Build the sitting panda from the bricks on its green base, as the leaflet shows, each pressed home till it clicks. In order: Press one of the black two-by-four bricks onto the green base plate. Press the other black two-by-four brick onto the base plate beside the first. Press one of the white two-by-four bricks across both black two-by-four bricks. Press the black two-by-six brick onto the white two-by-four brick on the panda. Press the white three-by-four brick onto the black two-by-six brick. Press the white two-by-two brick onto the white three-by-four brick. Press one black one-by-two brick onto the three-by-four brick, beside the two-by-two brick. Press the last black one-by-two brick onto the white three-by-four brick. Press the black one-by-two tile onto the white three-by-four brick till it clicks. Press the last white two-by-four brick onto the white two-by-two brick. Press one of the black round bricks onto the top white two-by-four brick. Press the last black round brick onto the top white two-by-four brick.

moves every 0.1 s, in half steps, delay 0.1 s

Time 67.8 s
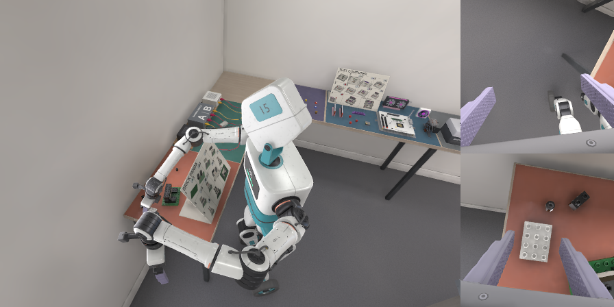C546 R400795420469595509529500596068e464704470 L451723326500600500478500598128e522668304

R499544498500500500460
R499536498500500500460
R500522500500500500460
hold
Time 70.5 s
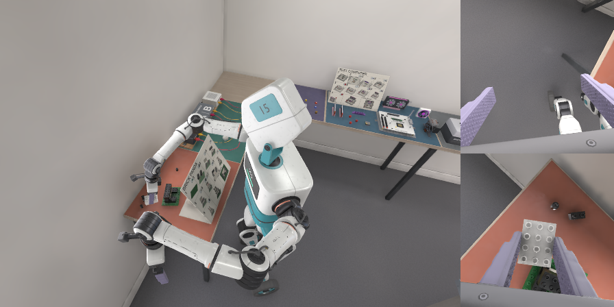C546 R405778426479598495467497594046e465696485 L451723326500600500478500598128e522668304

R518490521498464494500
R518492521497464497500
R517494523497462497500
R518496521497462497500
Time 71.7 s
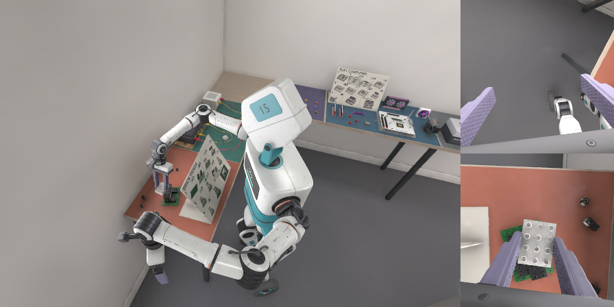C546 R417776440494597476408504539046e472699510 L451723326500600500478500598128e522668304

R517508523493464504500e514508525
R517512520493464504500e517504525
R517520520494468505500e515510524
R513526518495474504500
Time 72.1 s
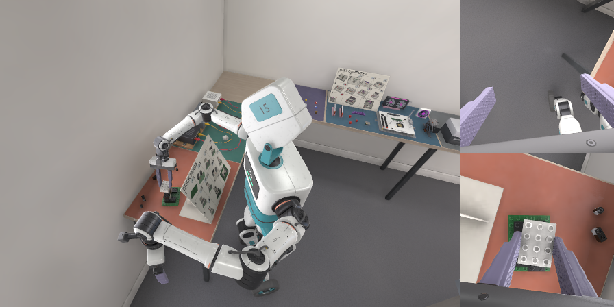C546 R421778445499595469400501508046e476701516 L451723326500600500478500598128e522668304

R508528512496484501500
R503526503
R500514500
R500504500501500502500
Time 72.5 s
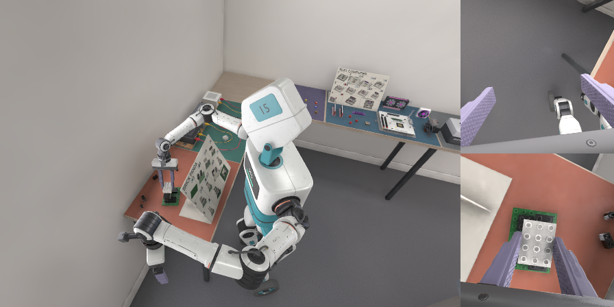C546 R423784447501594467400500498046e477704518 L451723326500600500478500598128e522668304

R500500500
hold
R500502500
R500508500
R500514500
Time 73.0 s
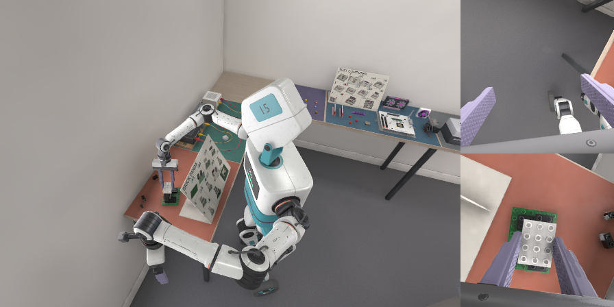C546 R423784447500595467400500498046e477704518 L451723326500600500478500598128e522668304

R500516500
R500512500
R500506500
hold
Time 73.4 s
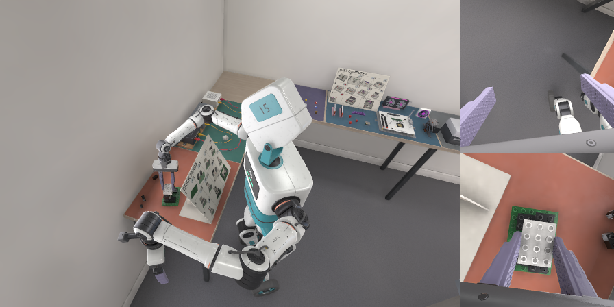C546 R423787447500595467400500498046e477705518 L451723326500600500478500598128e522668304

hold
R500514497
R500524497502500499500
R502532496503500497500
R502538496
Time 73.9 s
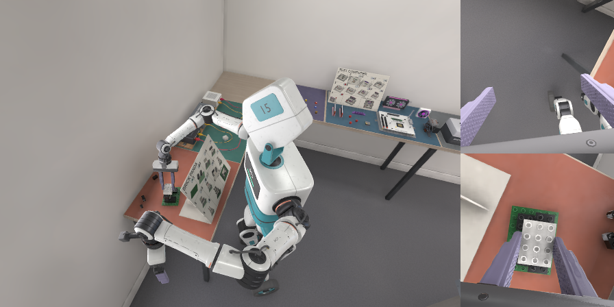C546 R423787447500595468400500499046e477706517 L452723326500600500478500598128e522668304

R502540496502500496500
R502532496
R502516499499500498500
R500500500
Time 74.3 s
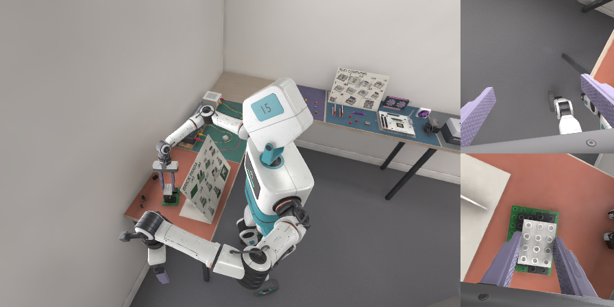C546 R423788447500595468400500499046e477706517 L452723326500600500478500598128e522668304

R500498500497500500500
hold
R502498499
hold
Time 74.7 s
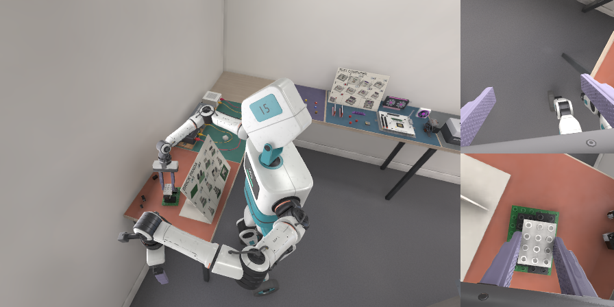C546 R423788447500594467400500498046e477706518 L451723326500600500478500598128e522668304

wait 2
R498498501
R498498501
R500498500
hold
